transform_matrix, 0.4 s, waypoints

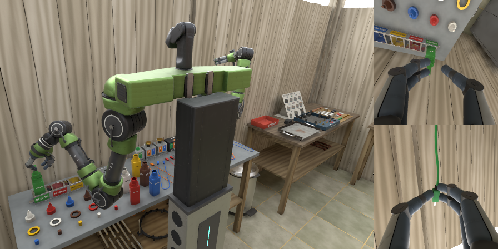R 461 -648 701, 89 30 -34, -32 95 0, 6, tips 0 -12 143, 12 11 146, -12 11 146. L 481 459 272, 43 12 -90, -20 98 3, 22, tips 0 20 145, 12 -19 147, -12 -19 147. Base. Camera -655 574 902, 70 -61 -38, -64 -76 5
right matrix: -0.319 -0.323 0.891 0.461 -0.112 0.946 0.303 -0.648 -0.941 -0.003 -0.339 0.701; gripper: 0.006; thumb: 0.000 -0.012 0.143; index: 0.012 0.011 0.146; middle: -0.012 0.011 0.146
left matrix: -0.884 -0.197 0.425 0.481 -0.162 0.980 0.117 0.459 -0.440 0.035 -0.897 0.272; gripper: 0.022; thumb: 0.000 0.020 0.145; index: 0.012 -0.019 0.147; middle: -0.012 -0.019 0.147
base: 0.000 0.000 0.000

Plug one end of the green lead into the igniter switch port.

right matrix: -0.226 -0.331 0.916 0.389 -0.077 0.943 0.322 -0.587 -0.971 0.002 -0.239 0.702; gripper: 0.000; thumb: 0.000 0.011 0.131; index: 0.012 -0.009 0.136; middle: -0.012 -0.009 0.136
left matrix: -0.883 -0.196 0.425 0.481 -0.161 0.980 0.118 0.459 -0.440 0.035 -0.897 0.272
